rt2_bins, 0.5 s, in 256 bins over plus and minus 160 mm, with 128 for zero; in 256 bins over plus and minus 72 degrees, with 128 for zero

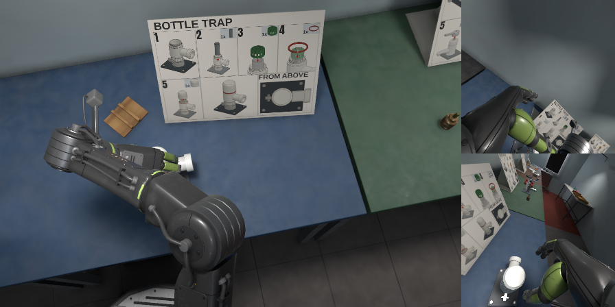R 476 -74 231, 19 1 -98, -5 -100 -2, 76, tips 15 2 124, 24 92 126, 6 92 126, -10 40 66, -21 39 59. L 416 174 423, 53 -83 -18, -79 -56 24, 96, tips 15 12 123, 21 -106 124, 4 -106 125, -13 -107 122, -28 -104 102. Base. Camera 206 -273 1096, 33 4 -94, 8 -100 -1

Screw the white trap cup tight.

0 97 120 157 134 110 127 54 128 128 128 128 128 128 128 128 128 128 128 128 128 128 128 128 128 128 128 128 128 0 128 128 128 128 128 128 128 128 128 128 128 128 128 128 128 128 128 128
